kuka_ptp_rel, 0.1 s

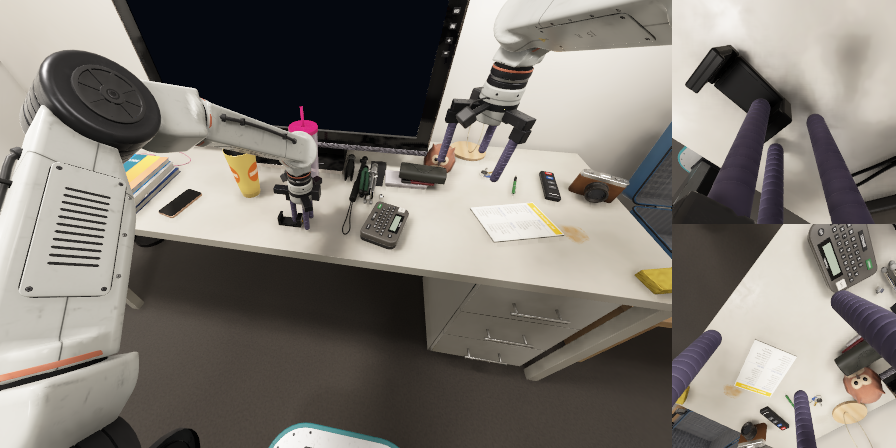R joints 148 1 7 72 22 -90 34, 683 -198 285, 0 0 -100, 0 100 0, 116. L joints 123 19 27 81 -24 -65 106, 691 212 19, 0 1 -100, 87 -49 -1, 43. Torso joints 590. Camera 136 14 599, 69 12 -72, 17 -99 0

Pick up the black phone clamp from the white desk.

R: GRIP(76.0)
L: PTP_REL {A1 0.70, A2 0.02, A3 -0.01, A4 0.08, A5 0.56, A6 -0.66, A7 0.03}
L: GRIP(32.8)
